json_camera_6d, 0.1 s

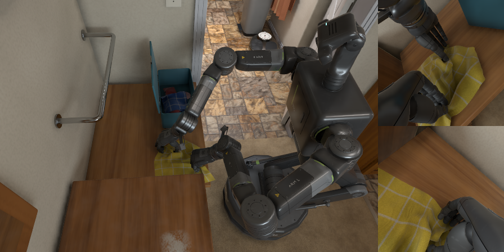R -93 113 1163, 10 59 80, -99 3 11, 50, tips 15 14 125, 21 79 125, 4 79 126, -13 80 121, -27 82 109. L 46 170 1121, -3 60 80, 99 12 -5, 0, tips 13 -40 125, 19 -52 126, 4 -50 126, -13 -47 122, -28 -49 109. Base. Camera 1021, 3 -60 -80
{"right": {"position": [-0.093, 0.113, 1.163], "rotation": [-0.040, 0.810, -0.585, -0.994, 0.029, 0.108], "gripper": 0.050, "thumb": [0.015, 0.014, 0.125], "index": [0.021, 0.079, 0.125], "middle": [0.004, 0.079, 0.126], "ring": [-0.013, 0.080, 0.121], "little": [-0.027, 0.082, 0.109]}, "left": {"position": [0.046, 0.170, 1.121], "rotation": [0.128, -0.791, 0.598, 0.991, 0.121, -0.053], "gripper": 0.000, "thumb": [0.013, -0.040, 0.125], "index": [0.019, -0.052, 0.126], "middle": [0.004, -0.050, 0.126], "ring": [-0.013, -0.047, 0.122], "little": [-0.028, -0.049, 0.109]}, "base": [0.000, 0.000, 0.000]}

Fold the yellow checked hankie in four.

{"right": {"position": [-0.093, 0.113, 1.165], "rotation": [-0.041, 0.810, -0.585, -0.994, 0.029, 0.109], "gripper": 0.050, "thumb": [0.015, 0.014, 0.125], "index": [0.021, 0.079, 0.125], "middle": [0.003, 0.079, 0.125], "ring": [-0.013, 0.080, 0.121], "little": [-0.027, 0.082, 0.109]}, "left": {"position": [0.046, 0.170, 1.121], "rotation": [0.129, -0.790, 0.599, 0.991, 0.121, -0.053], "gripper": 0.000, "thumb": [0.018, -0.069, 0.112], "index": [0.020, -0.035, 0.119], "middle": [0.005, -0.041, 0.122], "ring": [-0.013, -0.047, 0.122], "little": [-0.027, -0.049, 0.109]}, "base": [0.000, 0.000, 0.000]}
